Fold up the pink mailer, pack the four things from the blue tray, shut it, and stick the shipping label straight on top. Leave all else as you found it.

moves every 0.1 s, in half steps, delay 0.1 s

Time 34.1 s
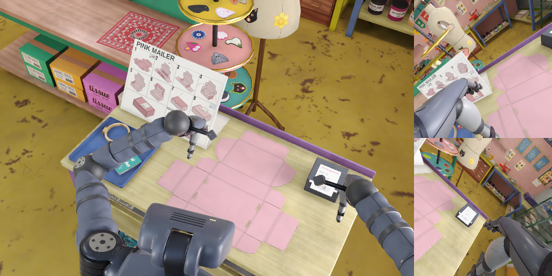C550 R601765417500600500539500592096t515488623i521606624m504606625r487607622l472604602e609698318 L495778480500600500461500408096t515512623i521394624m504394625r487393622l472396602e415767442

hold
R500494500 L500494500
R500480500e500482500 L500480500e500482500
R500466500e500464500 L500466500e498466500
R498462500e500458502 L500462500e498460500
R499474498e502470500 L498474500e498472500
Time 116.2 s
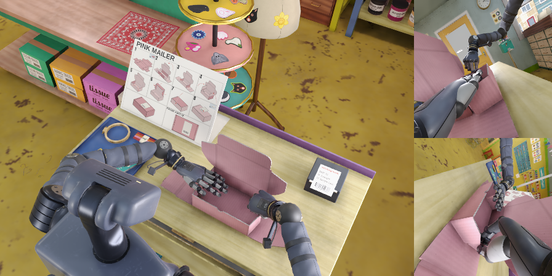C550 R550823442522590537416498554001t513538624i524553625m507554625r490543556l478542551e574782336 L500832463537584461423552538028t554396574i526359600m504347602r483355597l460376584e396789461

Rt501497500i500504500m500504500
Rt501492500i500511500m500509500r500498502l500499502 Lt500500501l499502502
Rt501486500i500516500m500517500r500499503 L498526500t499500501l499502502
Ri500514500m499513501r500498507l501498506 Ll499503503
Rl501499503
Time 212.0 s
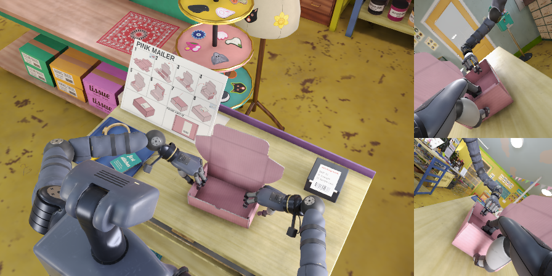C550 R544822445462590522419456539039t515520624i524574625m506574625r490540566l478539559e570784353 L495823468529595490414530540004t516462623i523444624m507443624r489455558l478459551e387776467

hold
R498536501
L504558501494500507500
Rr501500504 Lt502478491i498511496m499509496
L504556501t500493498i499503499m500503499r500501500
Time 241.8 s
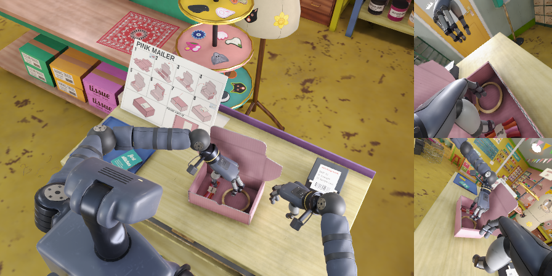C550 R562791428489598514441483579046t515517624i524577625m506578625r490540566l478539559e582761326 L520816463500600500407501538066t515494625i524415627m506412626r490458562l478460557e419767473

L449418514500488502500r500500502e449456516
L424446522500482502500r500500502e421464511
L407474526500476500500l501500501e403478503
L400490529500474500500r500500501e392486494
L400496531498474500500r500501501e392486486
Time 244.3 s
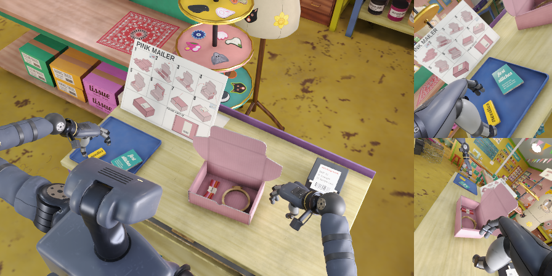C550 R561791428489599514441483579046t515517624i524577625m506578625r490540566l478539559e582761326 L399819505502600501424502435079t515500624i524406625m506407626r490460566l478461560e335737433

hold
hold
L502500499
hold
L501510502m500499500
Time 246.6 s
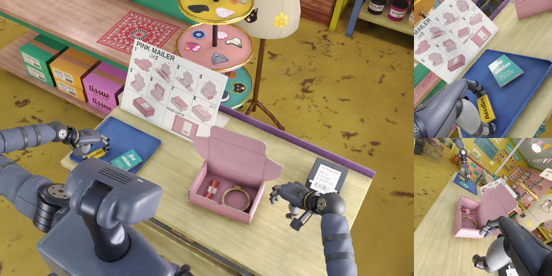C550 R562791427489598514441483579046t515517624i524577625m506578625r490540566l478539559e582761326 L399828506501600501424501435063t515495624i524418625m506415625r490460566l478461560e338739437

Lt500494500i500505500m500505500
Lt500499500i499500500m500505500
Li500499500m500505500
Lt500495500i500502500m500501499
Lt501487500i500506500m500504499r500500498l501499498
Lt501480499i499509499m500507498r500500497
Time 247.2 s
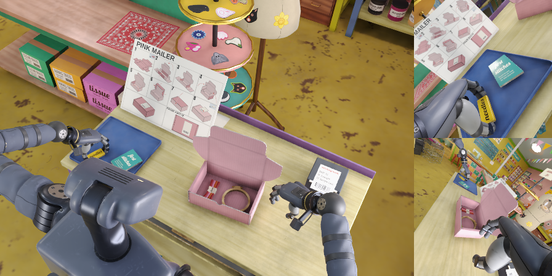C550 R562791427489598514441483579046t515517624i524577625m506578625r490540566l478539559e582761326 L399828506501600501424502435060t515494624i524420625m506420625r490460566l478461560e338740437

L500500500t501479499m500508499l501500497
L500498502i499509499m500509499r500500497l501500497
L501492502r500500497
L500482500i499510499m500509498r500500497l500500498
L500472498r500500497l500500498
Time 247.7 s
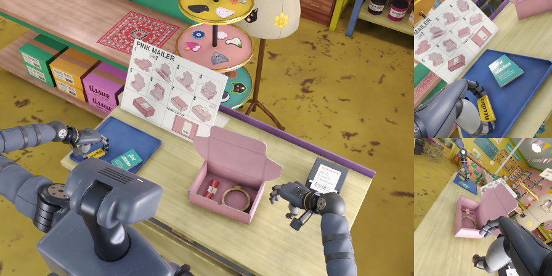C550 R562791428489599514441483579046t515517624i524577625m506578625r490540566l478539559e582761326 L399827506501600501424501435057t515492624i524421625m506420626r490460562l479461556e338739437

L500460500500500502500
L500454500498500501500r500499497l500499498
L500468500498500501500
hold
Lr500499499l500499498
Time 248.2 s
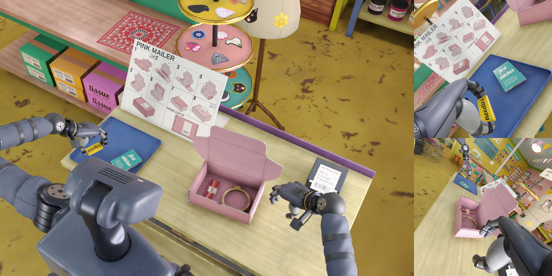C550 R562791427489598514441483579046t515517624i524577625m506578625r490540566l478539559e582761326 L399818506500600500424500435057t515492625i524421625m506420625r490459558l479460553e336737434

hold
L500500500
Lr499499499l500499499
L518484494500506500500
L549456483500518500500
L576440476500526500500
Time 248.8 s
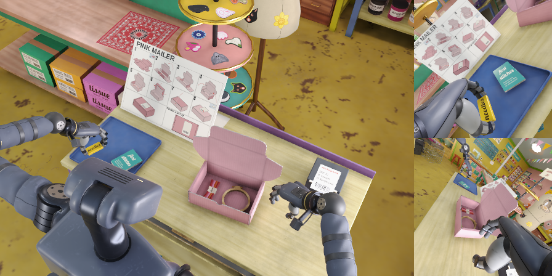C550 R561791428489599514441483579046t515517624i524577625m506578625r490540566l478539559e582761326 L400817505500600500423500437057t515492625i524421625m506420625r490458556l478458551e336737434

L588444470500530500500
L593458465500528500500
L596474464500526500500
L598486463500524500500
L598492461499524498500
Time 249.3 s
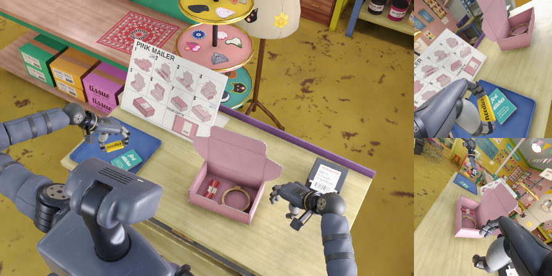C550 R562791427489599514441483579046t515517624i524577625m506578625r490540566l478539559e582761326 L424805497499600500409500458057t515492625i524421625m506420625r490458556l478458551e340741441

L598494461499524498500
L600494461500524500500e553526559
L601494459500524500500
L600492461500524498500
L598496461500524498500
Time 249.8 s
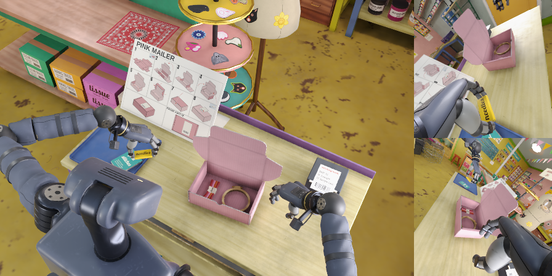C550 R562791428489599514441483579046t515517624i524577625m506578625r490540566l478539559e582761326 L451803486500600500402500480057t515492625i524421625m506420625r490458556l478458551e353748456

L598494461500524500500
L598494461500524500500
L600496463500524500500e592514545
Re501494496 L601498465500526498500
L603498468500528498500
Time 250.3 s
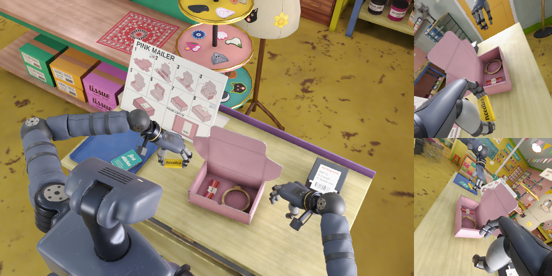C550 R562791428489599514441483579046t515517624i524577625m506578625r490540566l478539559e582761326 L478801475500600500400500503057t515492625i524421625m506420625r490458556l478458551e376755469

L603500468500528500500
L602502470500530500500
L596516472500530498500
L586536476500526498500
L563564481500518500500
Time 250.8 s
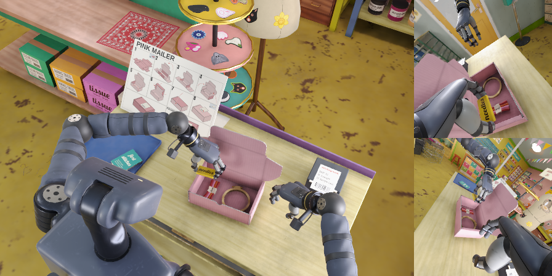C550 R562791428489599514441483579046t515517624i524577625m506578625r490540566l478539559e582760326 L506803467500600500405500530057t515492625i524421625m506420625r490458556l478458551e405759475

L532588489500508498500
L509588498500502498500
L500562500e504524493
L500538500
L500524500
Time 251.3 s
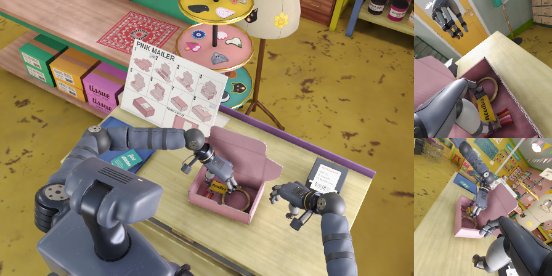C550 R562791428489599514441483579046t515517624i524577625m506578625r490540566l478539559e582760326 L515822464500600499408500538057t515492625i524421625m506420625r490458556l478458551e415769473

L500516500
hold
L498500500
hold
hold
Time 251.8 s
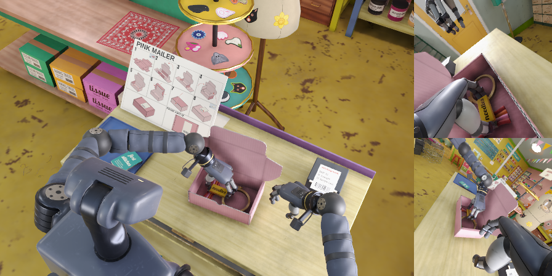C550 R562791428489598514441483579046t515517624i524577625m506578625r490540566l478539559e582760326 L515826465500600500408500538057t515492625i524421625m506420625r490458556l478458551e415770472

Lt501490500i500505500m500504500
L500498500t500499500i500501500m500501500
Lt500502500i500499500m500499500
Lt500503500i500497500m500497500
Lt500503500i500496500m500496500
Lt500507500i500489500m500490500r500501502l500501501
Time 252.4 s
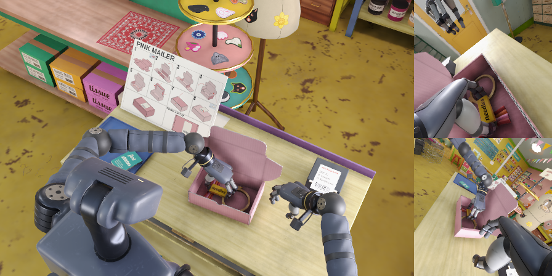C550 R562791428489598514441483579046t515517624i524577625m506578625r490540566l478539559e582760326 L515825465500600500408500538061t515495624i524419625m506418626r490458556l478458551e415770472

Lt500511500i500485500m500485500r501503503l501503503
Lt500507500r500501506l500501504
Lr500501504l501501503
Lr500500503l501501506
Lr500500502
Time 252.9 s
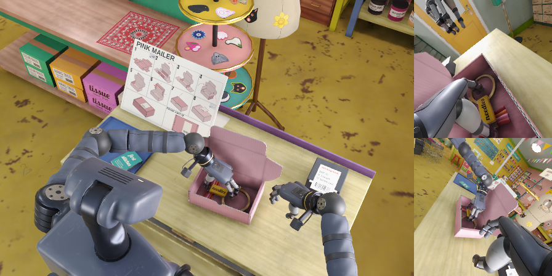C550 R562791428489598514441483579046t515517624i524577625m506578625r490540566l478539559e582760326 L515825465500600500408500538087t515505625i524403626m506403626r490460561l478460554e415770472

L500498500r500500502
L500496500r500500502
Lr500500502
L500486500r500500502
L500466498
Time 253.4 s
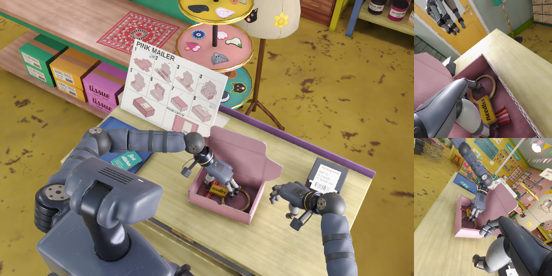C550 R562791428489598514441483579046t515517624i524577625m506578625r490540566l478539559e582760326 L515825465500600500408500538087t514504625i524403626m506402626r490460564l479461559e415770472

L500440498
L500416500
L482410506
L453422513e458458512
L425446520e432468508
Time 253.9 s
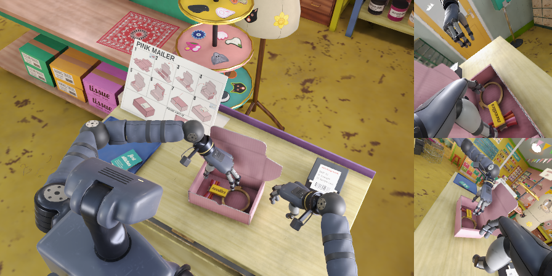C550 R562792427489598514441483579046t515517624i524577625m506578625r490540566l478539559e582760326 L513806465500600500408500538087t515504625i524403626m506402626r490460566l479461559e410760475

L407472526e416484500
L400490529e409492492
L400498531e411492486
L402500531500504502500e414488483
L403502534500508502500
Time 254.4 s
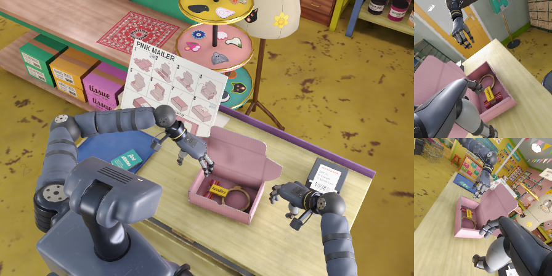C550 R561791428489598514441483579046t515517624i524577625m506578625r490540566l478539559e582760326 L490800472501600500408501538087t515504625i524403626m506402626r490460566l479461559e390757474

L404506538500512500500
L405510542500516500500
L406510545500520502500
L408512545500522502500
L410516546500520500500
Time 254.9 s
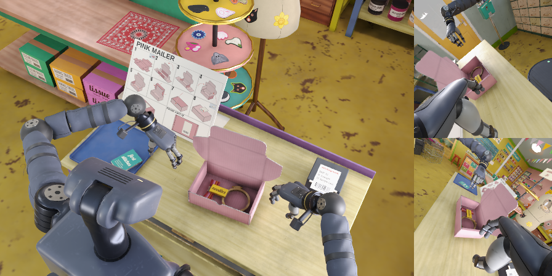C550 R561791428489598514441483579046t515517624i524577625m506578625r490540566l478539559e582760326 L464802483500600500413500549087t515504625i524403626m506402626r490460566l479461559e372756467

L411520544500520500500
L411528542500524502500
L414540538500528502500e489500493
L419552536500530500500e495500497
L424562531500530500500
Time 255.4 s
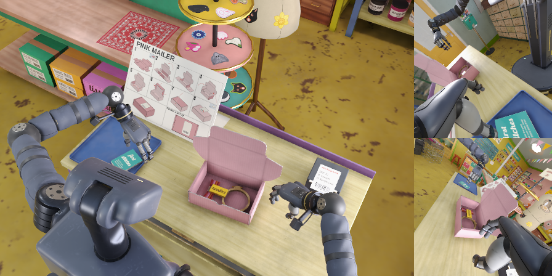C550 R562791428489598514441483579046t515517624i524577625m506578625r490540566l478539559e582760326 L437810495500600499428501569087t515504625i524403626m506402626r490460566l479461559e364755463

L443552521500524500500
L475526510500512500500
hold
L500498498
hold
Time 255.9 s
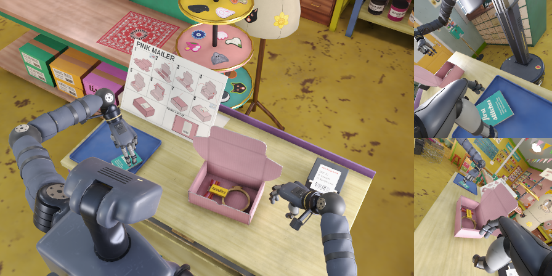C550 R562791428489599514441483579046t515517624i524577625m506578625r490540566l478539559e582760326 L427819499501600499438501578087t515504625i524403626m506402626r490460566l479461559e365757463

L498508501502502500500t501498500i500501500m500501500
L492526506t501493501i500503501m500503500r500499498l500499498
L492536506500502500500t500498500i500501500m500501500r500499500l500499500
L495534503t500502500i500499500r500500501l500500501
L498524501
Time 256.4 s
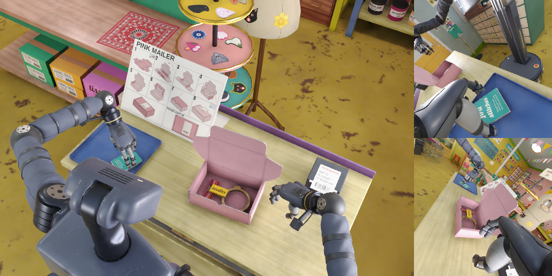C550 R562791428489598514441483579046t515517624i524577625m506578625r490540566l478539559e582760326 L426823500501600500439501579080t515500625i524405626m506404626r490459564l479461558e366759463

L498514501m500499500
L498508501
L498506501
L500504502
hold
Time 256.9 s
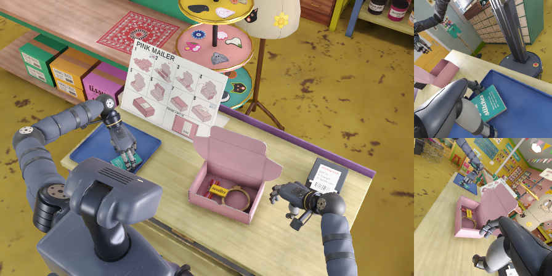C550 R562791427489598514441483579046t515517624i524577625m506578625r490540566l478539559e582760326 L426828500501600500439501579086t515504625i524403626m506403626r490460566l479461560e367761464

hold
hold
Lt500493500i500507500m500508500
Lt500490500i500511500m500511500
Lt500490500i500510500m500511500
Lt500492500i500503500m500505500
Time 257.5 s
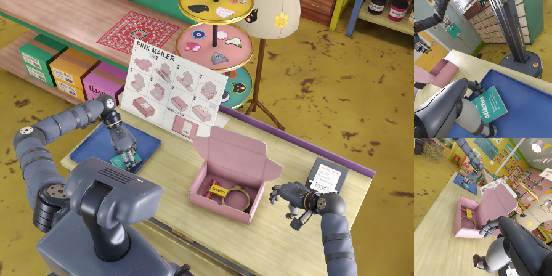C550 R562791428489598514441483579046t515517624i524577625m506578625r490540566l478539559e582760326 L426828500501600500439501579074t515498625i524409626m506409626r490460566l479461560e367761464

Lt500502500i500499500m500500499
Lt500501500r500500499l500500499
L500502500m500501500r500500498
L500504500l500500498
L500504500
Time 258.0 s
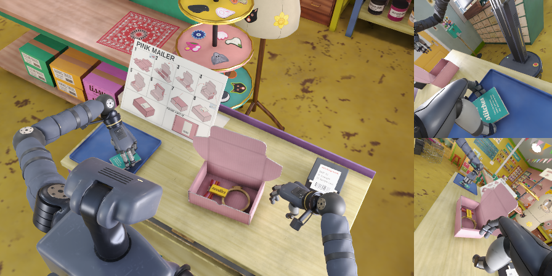C550 R562791428489598514441483579046t515517624i524577625m506578625r490540566l478539559e582760326 L426828500501600500439501579070t515497625i524412626m506412625r490460565l478461559e367761464

hold
L498500500
L498496500
L500490500
L500484500
L500484500
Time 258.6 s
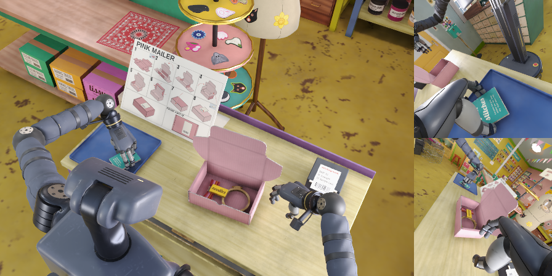C550 R562791428489599514441483579046t515517624i524577625m506578625r490540566l478539559e582760326 L426827500501600500439501579070t515497625i524411626m506413626r490460564l478461558e366760463

L500488500
L500490500
L500488500
L503488497
L510488494
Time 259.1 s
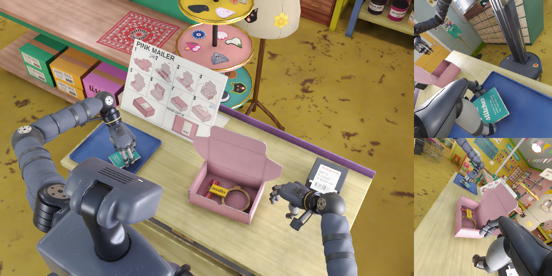C550 R562791428489599514441483579046t515517624i524577625m506578625r490540566l478539559e582760326 L426824500501600500439501579070t515497625i524411626m506413626r490460564l478461558e366759463

L517492490
L527498484
L530500481
L530500479
L530500481
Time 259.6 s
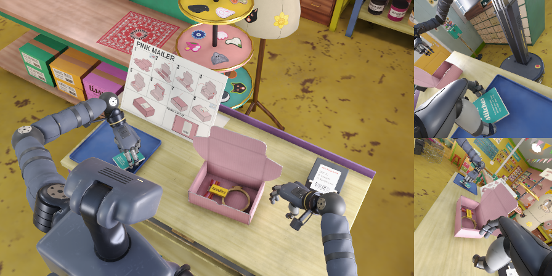C550 R562791428489599514441483579046t515517624i524577625m506578625r490540566l478539559e582760326 L431822497501600500439501579070t515497625i524411626m506413626r490460564l478461558e366759464

L530500481
L527502482
L520508486
L513516491
L505522495e505500503
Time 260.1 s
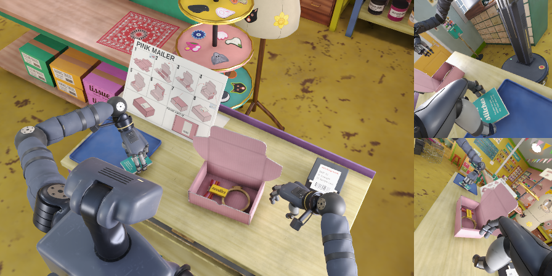C550 R562791428489598514441483579046t515517624i524577625m506578625r490540566l478539559e582760326 L438823492501600500439501579070t515497625i524411626m506413626r490460564l478461558e368761464

L500522500
L498516501
L500512500
hold
L500502500500500502500
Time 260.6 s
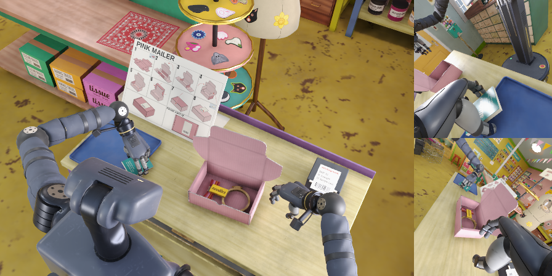C550 R562791428489598514441483579046t515517624i524577625m506578625r490540566l478539559e582760326 L439828492501600500439501579069t515497625i524411626m506413626r490460564l478461558e369762465

Lt500499500i500502500m500503500r500500502l500500502
Lt500497500i500503500
Li500503500
Lt500501500i500499500m500501500
L500496500t500501500r500500499l501500499
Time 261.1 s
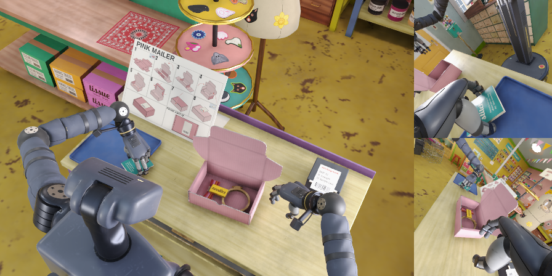C550 R562791428489598514441483579046t515517624i524577625m506578625r490540566l478539559e582760326 L439828492500600499439500579066t515495625i524414626m506415626r490460566l478461560e369762465

L500488500t499500500i500499500m500502500
L500476500t500499500r500500498l501500498
L500464500
L507454496500496500500
L532442487500486500500t500499500
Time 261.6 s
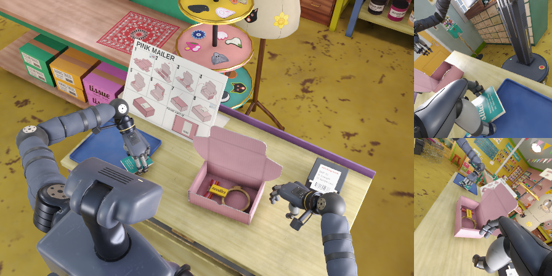C550 R562791428489599514441483579046t515517624i524577625m506578625r490540566l478539559e582760326 L439823492500600499439500579067t515496625i524413626m506416626r490460564l479461558e369760465

L554434481500476500500
L568436474500472500500
L575446471500472500500
L580458466500472500500
L583468465500474500500e529494515
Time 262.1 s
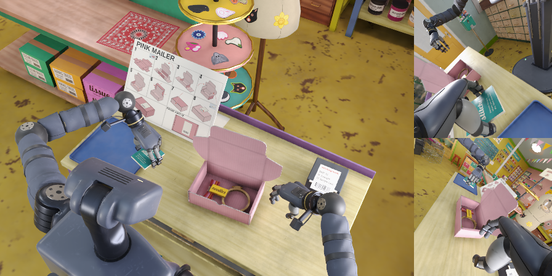C550 R562791427489598514441483579046t515517624i524577625m506578625r490540566l478539559e582760326 L453807486500600500424500565067t515496625i524413626m506416626r490460564l479461558e370757466

L586478462500474498500e535498517
L588486462500476498500e543500519
L590492463500478500500
L591492465500480500500
L591496465501488502500
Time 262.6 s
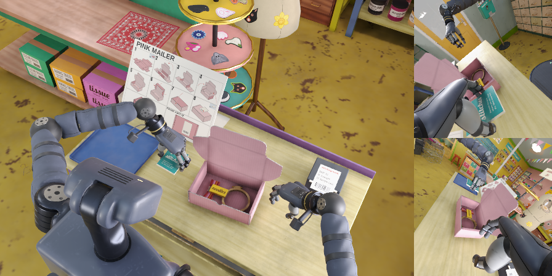C550 R562791428489599514441483579046t515517624i524577625m506578625r490540566l478539559e582760326 L479802475499600500410499544066t515496625i524413626m506416626r490460564l479461558e384757472

L593498467503494505500
L592500469503498505500
L592500471503498505500e594494511
L592502471503498505500e598490506
L594502472503498505500
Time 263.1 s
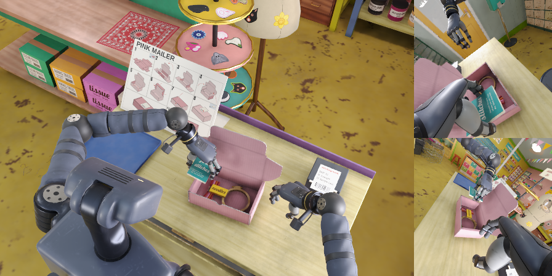C550 R562791428489599514441483579046t515517624i524577625m506578625r490540566l478539559e582760326 L502801468495600501409495540066t515496625i524413626m506416626r490460564l479461558e405758476

L594502470503498505500
L590508471503498505500
L579532474503498505500
L563556481503500503500
L536578488502500500500e538530481
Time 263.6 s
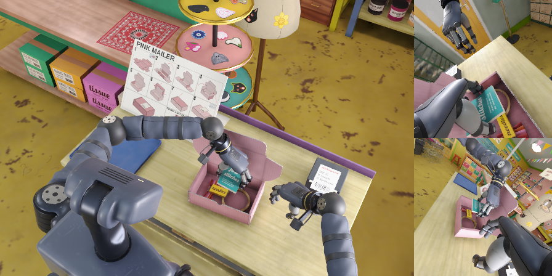C550 R562791427489599514441483579046t515517624i524577625m506578625r490540566l478539559e582760326 L526805460489599504408489538066t515496625i524413626m506416626r490460564l479461558e431757473

L514584495
L500568500
L498546500
L500528502
L500518500
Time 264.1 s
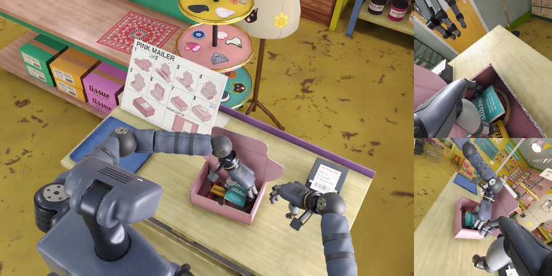C550 R561791428489599514441483579046t515517624i524577625m506578625r490540566l478539559e582760326 L531823459489599504408488538066t515496625i524413626m506416626r490460564l479461558e437766468

hold
hold
hold
hold
Lt500499500
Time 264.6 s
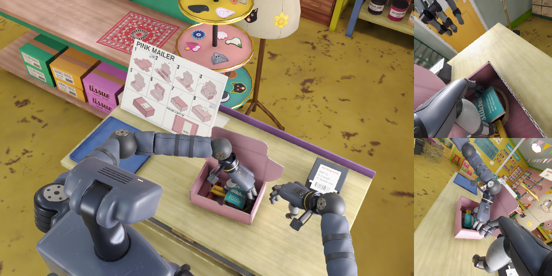C550 R562791427489598514441483579046t515517624i524577625m506578625r490540566l478539559e582760326 L531825459489599505408488538067t515497625i524413626m506416626r490460564l479461558e437767468

L498500500t500501500i500499500m500499500
Lt500503500i500497500m500497500
L500498500t500504500i500496500m500496500
L500492500t500506500i500494500m500492500
L498474501t500508500i500492500m500486500r500500501l500500501
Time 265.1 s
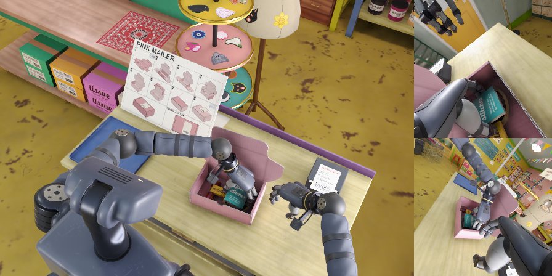C550 R562791428489598514441483579046t515517624i524577625m506578625r490540566l478539559e582760326 L531825459489599504408488538073t515500625i524410626m506413626r490460564l479461558e437766468

L495454503t500504500i500495500m500489500
L491428504t501500500m500495500r500500502
L481408503500498500500t500498500m500500499l500500501e481450520
L456410510499492496500
L430428516497484489500
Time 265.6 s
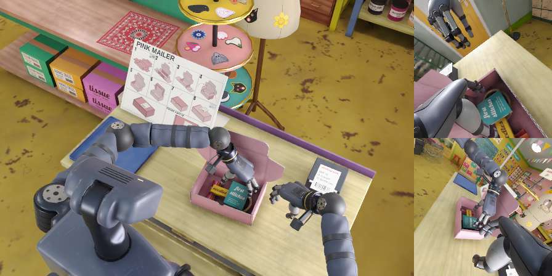C550 R562792427489598514441483579046t515517624i524577625m506578625r490540566l478539559e582760326 L528807460490599504408489537085t515504625i524404626m506403626r490460566l479461559e430757473

L408456522493478486500
L404476523493476486500
L437492513496486491500
L479498503
hold
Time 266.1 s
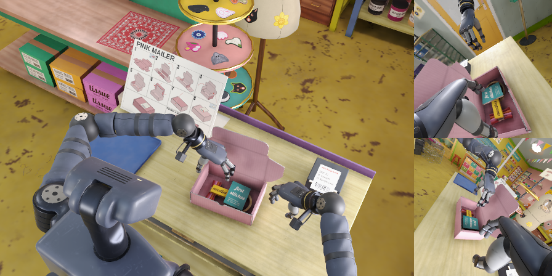C550 R561791428489599514440483579046t515517624i524577625m506578625r490540566l478539559e582760326 L509798464500600500402500522085t515504625i524404626m506403625r490460566l479461559e407757476

L504502499500500502500
hold
Rt500504500i500496500m500496500 L495500503498498500500t500497499i500502499m500505500
Rt500505500i500495500m500495500 L478498513491488496500t500489499i500510499m500512500
Ri500495500m500495500 L459496523481476493500t500489500i500511500m500512500e439502495
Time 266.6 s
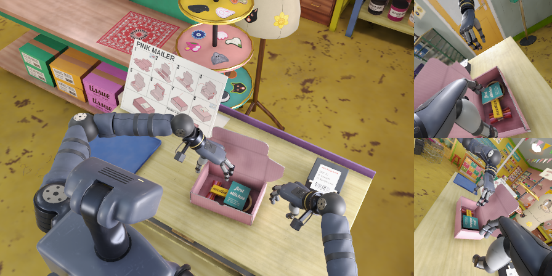C550 R562791428489598514441483579045t515517624i524577625m506577625r490540566l478539559e582760326 L509798464500600499402500521084t515503625i524404626m506404625r490460566l479461559e407757476

Rt500504500i500495500m500495500 L448496528478472490500t500487500i500513500m500512500e424502491
R494500500500504500500t500503500i500496500m500495500 L445496530478470490500t500488500i500513500m500512500
R475504508498516500500t500503500i500497500 L446498528475470492500t500489500i500510500m500510500
R457510516498530500500t500501500m500499500 L446498528475472492500i499503500m500504500r500500499
R448512520498536500500t500508499i499495499m500496499r500500498l501500499 L445498530478472490500t500500501i500502500m500502500r500499500
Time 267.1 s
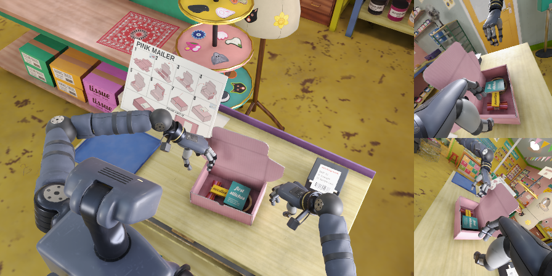C550 R560792428490599513445483582031t515523624i524569625m506569625r490540566l478539559e582760326 L496797470510598481401510495046t515484624i524423625m506423625r490460566l479461559e388758473

R446510519500538500500t500501500i500499500m500499500r500500499l501500500 L443500529478472490500t500498500i500503500m500502500
R443510521500538500500t500507499i499496499m500496499r500500498l500500499 L447500532477472492500t501485497i499510499m500509498r500499498l500499498
R443510521498538500500t500498501i500502501m500502501r500500501l500500501 L456502536477470492500t500494499i500502500m500502500r499500500l500499500
R445510521498538500500 L467504541477470492500t500502500i500498500m500498500r500501501l500500501
R447512522500538500500 L477504544475472492500
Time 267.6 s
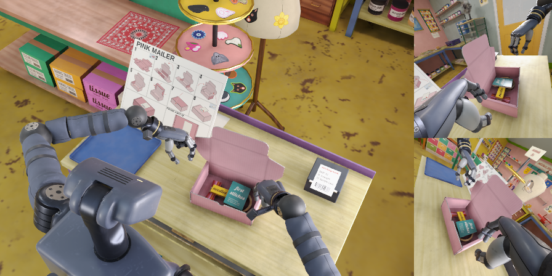C550 R545795434496599515476485596022t515529624i523566625m506566625r490540565l479539559e582762330 L482797479526590465407514466028t515473623i523431625m506430624r490459565l479460558e371759466

R447512522500538500500i500501500 L488506547476472490500
R447510522498538500500 L496508549478470490500
R447510522498538500500 L504508549477470492500e504504501
R447512522500538500500 L513510548477472492500e511506505
R450514520500538498500 L522512545480472491500e518508509
